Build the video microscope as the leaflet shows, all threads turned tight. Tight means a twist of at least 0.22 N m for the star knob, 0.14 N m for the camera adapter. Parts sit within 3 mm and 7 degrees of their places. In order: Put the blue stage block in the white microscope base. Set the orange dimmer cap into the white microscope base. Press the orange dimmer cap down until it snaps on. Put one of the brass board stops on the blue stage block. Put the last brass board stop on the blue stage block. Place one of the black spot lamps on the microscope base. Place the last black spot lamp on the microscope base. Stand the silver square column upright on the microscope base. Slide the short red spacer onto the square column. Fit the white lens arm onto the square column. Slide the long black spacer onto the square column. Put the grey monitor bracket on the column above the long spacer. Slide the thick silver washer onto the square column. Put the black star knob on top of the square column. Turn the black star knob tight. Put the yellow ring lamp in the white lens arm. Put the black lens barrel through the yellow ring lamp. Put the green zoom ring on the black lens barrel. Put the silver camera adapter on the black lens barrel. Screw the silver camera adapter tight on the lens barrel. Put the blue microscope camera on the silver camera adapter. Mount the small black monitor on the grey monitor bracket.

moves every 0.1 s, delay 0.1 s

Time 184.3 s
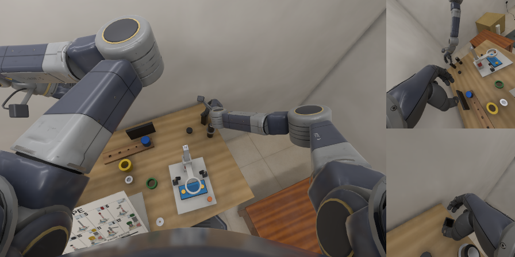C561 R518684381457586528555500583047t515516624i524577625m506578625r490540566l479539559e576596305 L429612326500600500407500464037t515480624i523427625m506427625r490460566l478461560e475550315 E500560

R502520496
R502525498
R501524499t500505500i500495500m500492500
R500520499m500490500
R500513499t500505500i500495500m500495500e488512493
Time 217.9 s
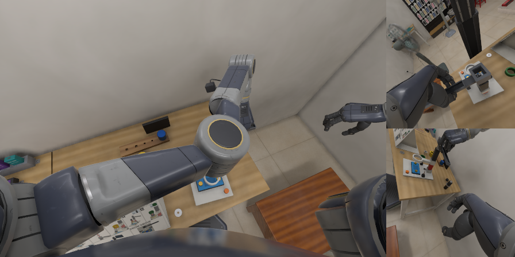C561 R633638327500600500410500544044t515517624i524576626m506576625r490540566l479539559e623584251 L535641327486599506472490595015t515467624i524437625m506437624r490457556l478458551e512574281 E500560

L498503499
L499503499
hold
L498500498
L498499498
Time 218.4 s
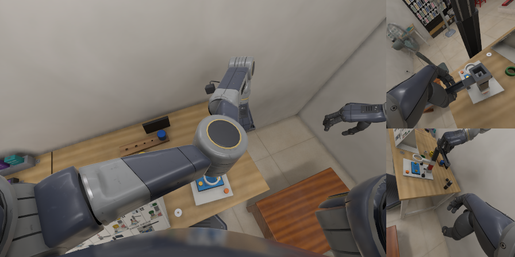C561 R633638327500600500410500544044t515517624i524576626m506576625r490540566l479539559e623584251 L534643327486599506472490595015t515467624i524437625m506437624r490457556l478458551e511574282 E500560

hold
L499500498
L499508499
L498515499e494504509
L498515499
L499510498
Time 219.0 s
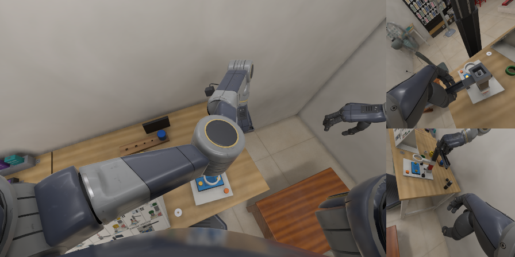C561 R633638327500600500410500544044t515517624i524576626m506576625r490540566l479539559e623584251 L534647327486599506472490595015t515467624i524437625m506437624r490457556l478458551e510576283 E500560

L498505498
hold
hold
hold
Lt502483494i499510496m500509497
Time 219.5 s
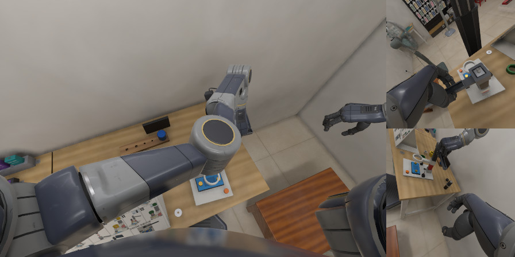C561 R633638327500600500410500544044t515517624i524576626m506576625r490540566l479539559e623584251 L534650327486599506472490595015t515467624i524437625m506437624r490457556l478458551e509577284 E500560

Lt501494498i500503499m500503499
Lt500501500i500499500m500499500
Lt500502500i500498500m500498500
Lt500503500i500497500m500497500
Lt500503500i500496500m500496500
Lt500507500i500494500m500494500r500502503l500502504
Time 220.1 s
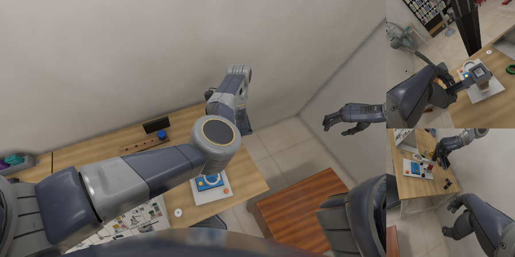C561 R633638327500600500410500544044t515517624i524576626m506576625r490540566l479539559e623584251 L534650327486599506472490595022t515471624i524434625m506434625r490457556l478458551e509577284 E500560

Lm500496500r500501503l500501503
Li500497501r500502506l501502506
Lt500502501r500501504l501500503
Ll500500503
Lr500500502l500500502
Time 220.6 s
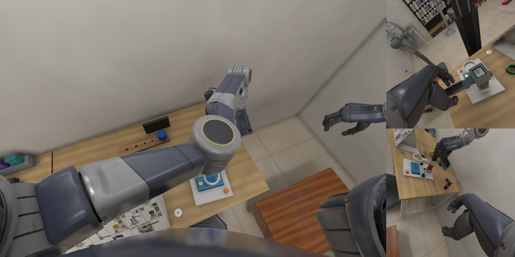C561 R633638327500600500410500544044t515517624i524576626m506576625r490540566l479539559e623584251 L534650327486599506472490595034t514478624i524429626m506429625r490459562l478460557e509577284 E500560

Lt501500500r500500502
Lr500500502
Lr500500502l501500501
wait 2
Rt500499500i499502500m500499500 Lr500501501l500501501
Rt500493501i498509501m499491497
Rt500483501i495519501m499475480
Rt500476499i494521499m500469459
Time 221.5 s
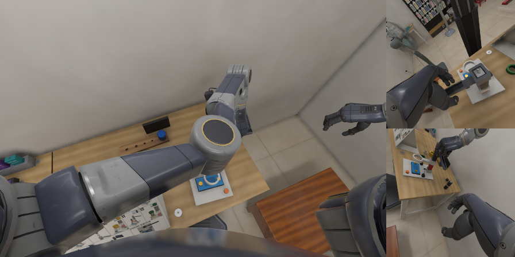C561 R633638327500600500410500544049t515513625i522583627m505570623r490540566l479539559e623584251 L534650327486599506472490595034t515478624i524429626m506429625r490460566l479461560e509577284 E500560

Rt501479498i494519497m501479460
Rt500487498i496511497m501493475
Rt500494499m501500489
Rm500500495
Rm500500497
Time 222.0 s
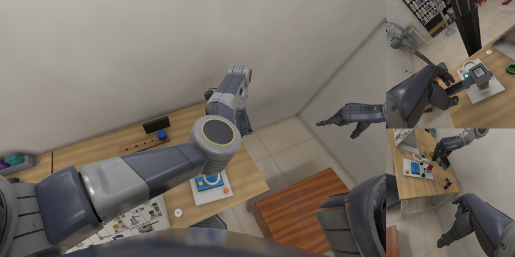C561 R633638327500600500410500544072t515488623i515606624m506544577r490540566l479539559e623584251 L534650327486599506472490595034t515478624i524429626m506429625r490460566l479461560e509577284 E500560

R490497499500501500500t500508502i500492502m500500498 L499492498
R476494499500504500500t500514502i500488502 L501480498
R463492499500507500500t500514501i500488501 L495473499500497500500
R453491498500508500500i500489494e496510479 L481472501500494499500
R447490497500509500500i500489489e495509478 L466476504500490499500
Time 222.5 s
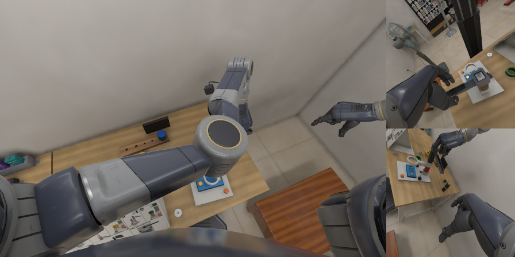C561 R621636327500600500414500550053t515501625i515592625m506544574r490540566l479539559e622587245 L533642327486599505469491595034t515478624i524429626m506429625r490460566l479461560e511574281 E500560

R445490495501509500500i501488483e494510480 L456480507499487499500
R445492493501509500500t500500497i501491488e493511481 L450483510499486499500e498488507
R446494490500509501500t500505493i500497494e492510483 L449484511500486499500e497477513
R447494488500509501500t501511485i500499498e492510485 L450484510500485499500e494470517
R447495486500509500500t501510484e492510487 L450484509500485499500e490467522
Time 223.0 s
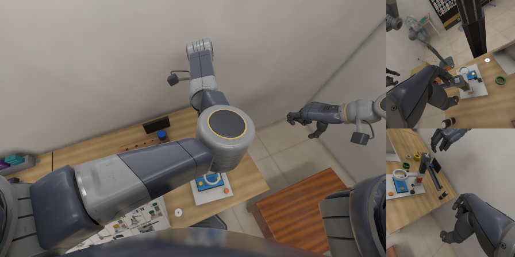C561 R593632324500600500423500564038t515508621i516577608m506544574r490540566l479539559e619592234 L509632332488599502446492584034t515478624i524429626m506429625r490460566l479461560e513568282 E500560

R448496483500509500500t500506493i500498499e492509488 L450484509500486500500e485465525
R448497481500509501500t499501504i501495499m500500498r500500499l500500499e492509490 L449483509500486500500e479464527
R448498480500509501500t500501498i500500501m499500500r500500501l500500501 L449484509500485499500e474465528
R449499479500509500500t500501498i500498500m500499500r500501500l501500500 L449485508500485499500e469464527
R449500478500508500500t500507496i501495499m500500498r500501498l501501498 L448487507500485499500e467471525
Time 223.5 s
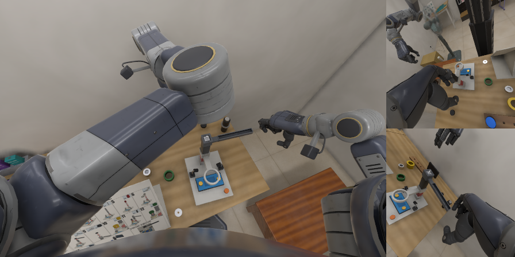C561 R565631314500600500435500576028t516517610i516575607m506543574r490540566l478539559e614597228 L482623338491600498425494565034t515478624i524429626m506429625r490460566l479461560e504548295 E500560

R450501478500508500500t499498500i500501500m500500501r499500500l501500500e493512506 L448489506500485499500e469486523
R451503477500509500500t500499498i499504501r500499501l500500501e501504516 L447492504501485499500e471496521
R452506476500509500500i499505501e505501526 L447495502501485499500e466493521
R453511476500509500500t501500498e502506535 L447498500500485499500e461491520
R454515476500508500500e491517537 L447500498500485499500e461496519
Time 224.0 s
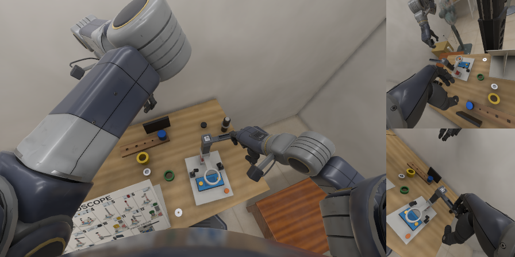C561 R538633302501600500448500586028t516517607i516576608m506543575r490540566l479539560e613601234 L454619340494600497409496541034t515478624i524429626m506429625r490460566l479461560e486539308 E500560

R456519476500508500500e483523537 L446503496501484499500e462503517
R459524476500508500500e478524536 L446506494501484499500e462507515
R462528476501507500500e477520539 L448509492501485500500e461509513
R466531476501506500500e477512549 L451511491501486500500e460510511
R470534476500505500500e473507555 L452512490501486499500e459512509
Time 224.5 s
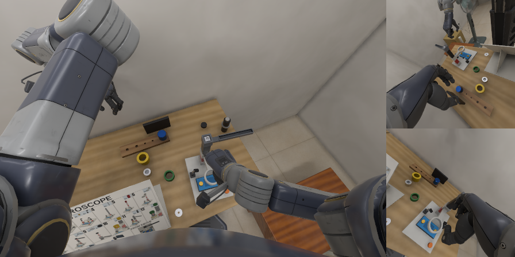C561 R516646289500600500460500592028t516518607i516576608m506543575r490540566l479539560e605612254 L426622338497600496401497513034t515478624i524429626m506429625r490460566l479461560e465540317 E500560

R473539477500505500500e468508548 L451513489501486499500e457513506
R474541478500505500500e465511532 L450514488501485500500e455513503
R475542478500504501500e464513518 L451515488502485500500e455514500
R476542477500504501500e464514511 L451514488502486500500e454514496
R477542477500504500500e462514507 L451513488501486500500e453514493
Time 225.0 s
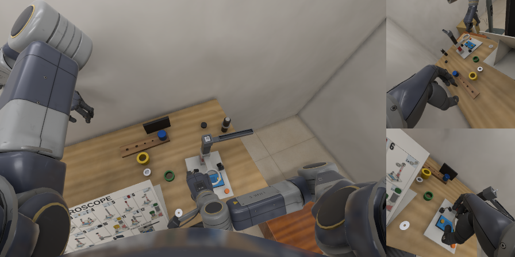C561 R502668277500600500468500595028t516518607i516576608m506543575r490540566l479539560e587617275 L399630332499600498401499485034t515478624i524429626m506429625r490460566l479461560e441547319 E500560

R477542477500504500500e461513501 L452514488501485500500e453515489
R477542478500504501500e463514493 L453514488502485500500e454515485
R477543478500504501500e470516479 L457512489502487500500e459514484
R478543479500504500500 L466509491501490500500e468512485
R484540482500503500500 L479506494501493500500
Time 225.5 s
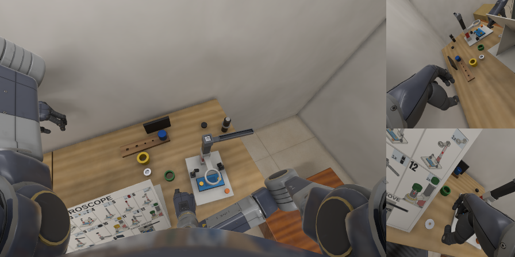C561 R490690267500600500475500597028t516518607i516576608m506543575r490540566l479539560e568626272 L375637327501600500408500462034t515478624i524429626m506429625r490460566l479461560e417555313 E500560

R493534490 L492501497
R499523497
R501510500
hold
L501500499
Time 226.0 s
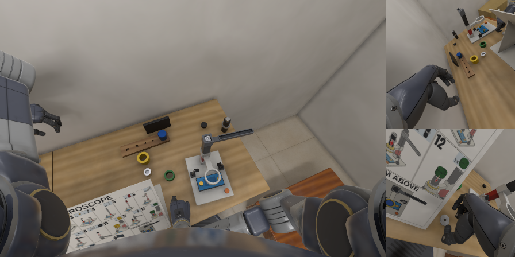C561 R485705262501600500478500598028t516518607i516576608m506543575r490540566l479539560e562630259 L370639326501600500410501456034t515478624i524429626m506429625r490460566l479461560e411557310 E500560

hold
hold
R501500499
R502500500 L503498499
L504498499
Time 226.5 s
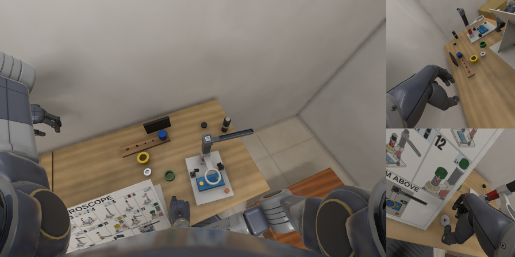C561 R485705263500600500478500598028t516518607i516576608m506543575r490540566l479539560e563630259 L370639326501600500410501456034t515478624i524429626m506429625r490460566l479461560e411557310 E500560

hold
hold
hold
R501506499500501500500
R502513499
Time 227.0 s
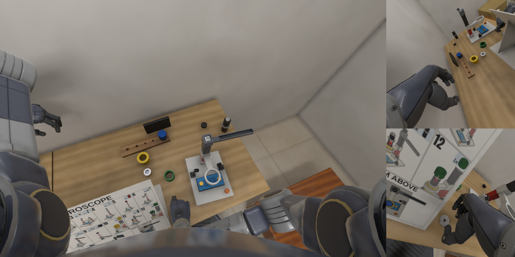C561 R485706263500600500478500598028t516518607i516576608m506543575r490540566l479539560e563630259 L370639326501600500410501456034t515478624i524429626m506429625r490460566l479461560e412557310 E500560

R502517499
R502519499500500501500
R501517500
R501512499
R501506499
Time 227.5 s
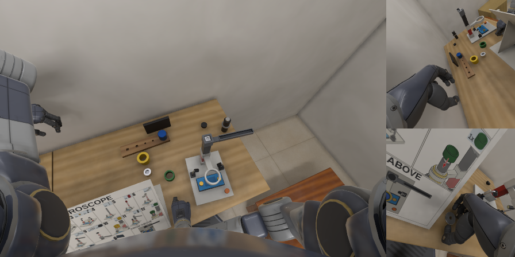C561 R486715263500600500479500598028t516518607i516576608m506543575r490540566l479539560e561631254 L370639326501600500410501456034t515478624i524429626m506429625r490460566l479461560e412557310 E500560

hold
Rt499500500
Rt500505500i500496501
hold
Ri501495501
Rt501502500i501495500
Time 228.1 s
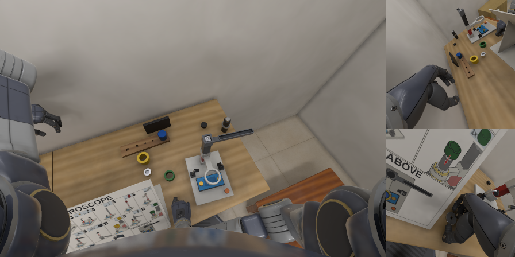C561 R486715263500600500479500598025t516520607i516575607m506543575r490540566l479539560e561631253 L370639326501600500410501456034t515478624i524429626m506429625r490460566l479461560e412557310 E500560

hold
hold
Rt500498500
Rt500501499i500496499m500500498r500501499l500500499
Rt500503499i500494499m501500497r500500497l500500497
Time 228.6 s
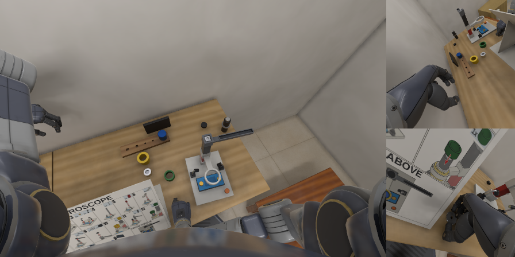C561 R486716263500600500479500598019t517523606i517570607m506543575r490540566l479539560e561631253 L370639326501600500410501456034t515478624i524429626m506429625r490460566l479461560e412557310 E500560

Rt501505499i501494499m501500497
Rt501506499i501494499m500500497r500500497l501500497
Ri501493498m500500497r500500497
Rm500500497r500500497l501501498
Rt500505498m500500497r500500497l500500498
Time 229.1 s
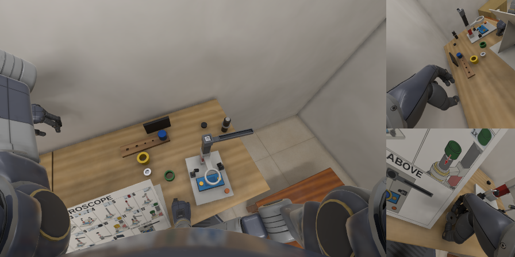C561 R486715263500600500479500598017t517524607i517568607m506543569r490540562l479539556e561631253 L370639326501600500410501456034t515478624i524429626m506429625r490460566l479461560e412557310 E500560

hold
Rm500500497r500501497l500500498
hold
Rm500500497l500501498
R501497499t499505498m500501498r499501499
R501493499
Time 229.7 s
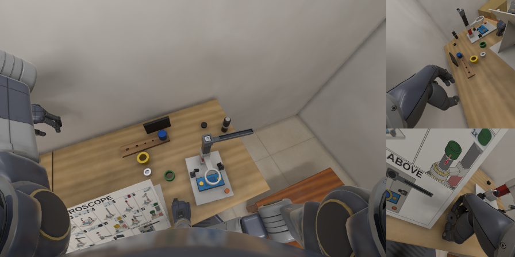C561 R486715263500600500479500598017t517524607i517568608m506543564r491541557l479540552e561631253 L370639326501600500410501456034t515478624i524429626m506429625r490460566l479461560e412557310 E500560

R501491499
R502491499m500501499r500501499l500501499
R501491499
R501491499
R501491500
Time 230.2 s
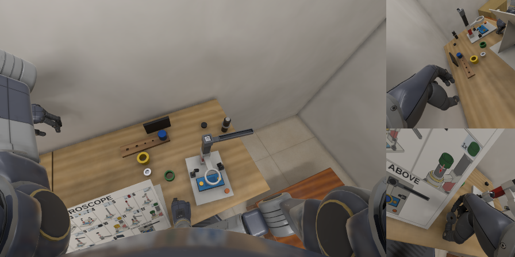C561 R486711262500600500479500598018t517524607i517568608m506545563r490542556l478542551e562631257 L370639326501600500410501456034t515478624i524429626m506429625r490460566l479461560e412557310 E500560

R501491501
R502491501
R502490501
R503486505
R504481509
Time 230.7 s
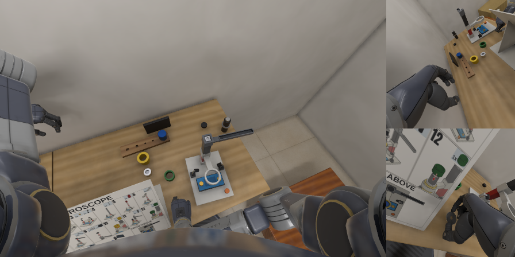C561 R486706263500600500479500598018t517524607i517568608m506545563r490542556l478542551e563630261 L370639326501600500410501456034t515478624i524429626m506429625r490460566l479461560e412557310 E500560

R506472517500501500500
R508465524e513492523
R510460529500501500500
R511459530
R510458529501501500500
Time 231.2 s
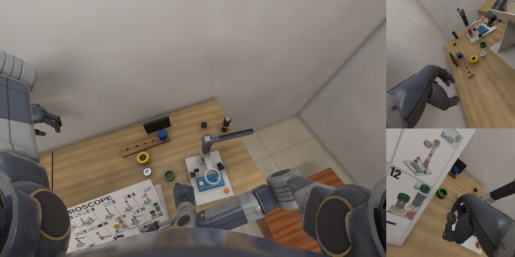C561 R490688276500600500480500598018t517524607i517568608m506545563r490542556l478542551e569626273 L370638326501600500410501456034t515478624i524429626m506429625r490460566l479461560e412557310 E500560

R510458529501502500500
R510459529
R510459530500501500500
R511459530500502500500
R512459530
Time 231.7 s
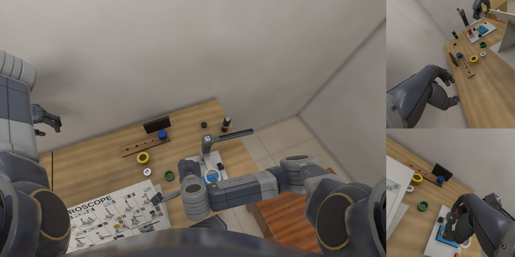C561 R495665293499600500483500598018t517524607i517568608m506545563r490542556l478542551e577619281 L370638326501600500410501456034t515478624i524429626m506429625r490460566l479461560e412557310 E500560

R513460530501502500500
R515460530e509489510
R517461529501502500500e510487511
R520463530501503500500e512488509
R526468529501503500500e517488505
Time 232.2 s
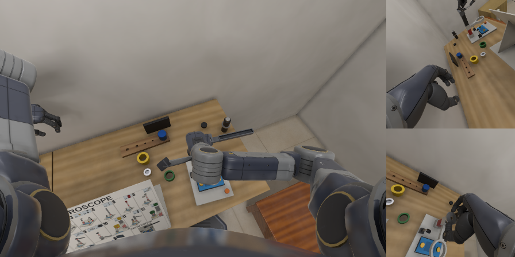C561 R502645308500600501486499599018t517524607i517568608m506545563r490542556l478542551e582614286 L370639326501600500410501456034t515478624i524429626m506429625r490460566l479461560e412557310 E500560

R529475526501503500500e521488501
R525488519501503500500e519491496
R517501512501503500500
R509511505
R503514501
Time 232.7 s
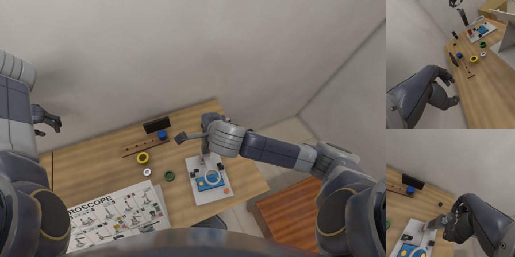C561 R514636321500600502492498600018t517524607i517568608m506545563r490542556l478542551e591609285 L370638326501600500410501456034t515478624i524429626m506429625r490460566l479461560e411557310 E500560

R501510499
hold
hold
hold
R502502499
R502505500499499500500
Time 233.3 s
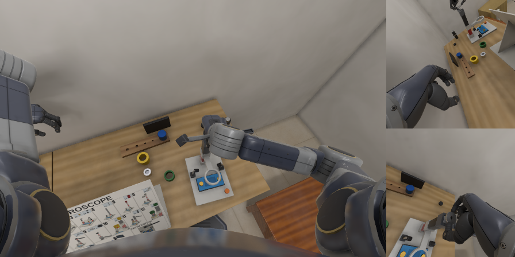C561 R514640321500600502492498600018t517524607i517568608m506545563r490542556l478542551e593610283 L370639326501600500410501456034t515478624i524429626m506429625r490460566l479461560e411557310 E500560

R502505500
R502504499
R501504499
R501504499
R501504499
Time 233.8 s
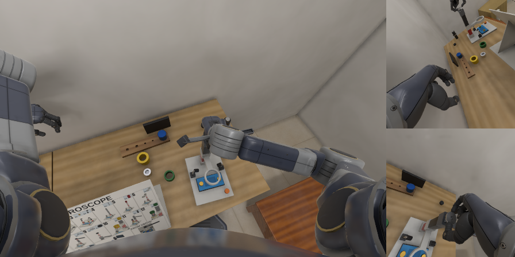C561 R515643321500600502491498600018t517524607i517568608m506545563r490542556l478542551e593610282 L370639326501600500410501456034t515478624i524429626m506429625r490460566l479461560e411557310 E500560

R501504498
hold
R501500499500500501500
hold
hold
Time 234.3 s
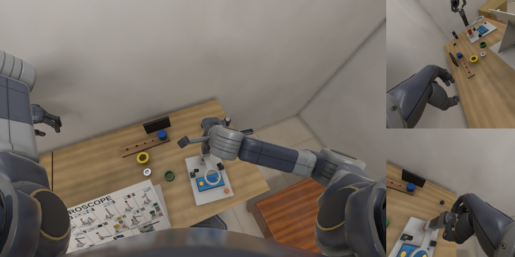C561 R515644321499600501491499600018t517524607i517568608m506545563r490542556l478542551e594610281 L370639326501600500410501456034t515478624i524429626m506429625r490460566l479461560e411557310 E500560

R501502499
R501504499
R501505499
R501504498
R501502498
